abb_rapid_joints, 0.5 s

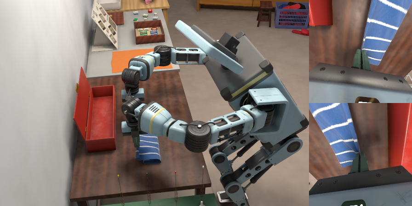R joints 128 17 -84 72 91 -97 -28, 605 -82 73, 0 0 -100, 100 -9 0, 3. L joints 129 26 -87 73 93 -97 -48, 623 171 72, -1 1 -100, -100 8 1, 3. Torso joints 285. Base. Camera 674 1359 1154, -10 -80 -59, -99 16 -5
T_ROB_R: MoveAbsJ [128.0,16.5,-84.4,72.4,91.3,-97.3,-28.5], vmax, fine, tool0;
T_ROB_R: g_MoveTo 2.7;
T_ROB_L: MoveAbsJ [129.3,26.2,-87.1,72.7,92.7,-96.7,-48.0], vmax, fine, tool0;
T_ROB_L: g_MoveTo 2.7;
Set_torso [284.7];
Set_base [0.0,0.0,0.0];

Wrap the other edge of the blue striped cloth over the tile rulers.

T_ROB_R: MoveAbsJ [124.9,15.3,-87.3,68.7,88.8,-92.7,-31.3], vmax, fine, tool0;
T_ROB_R: g_MoveTo 21.0;
T_ROB_L: MoveAbsJ [125.0,24.6,-87.8,68.9,89.6,-92.5,-50.5], vmax, fine, tool0;
T_ROB_L: g_MoveTo 20.9;
Set_torso [283.7];
